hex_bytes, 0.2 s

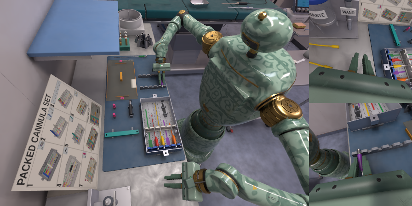R 108 698 654, 11 71 -70, -99 0 -16, 12. L 104 603 70, -70 71 6, 9 1 100, 14. Base. Camera 727, 7 82 57, 100 -9 0

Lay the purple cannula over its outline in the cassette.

88380077A800800800FF5800800800800800800DFB800800800
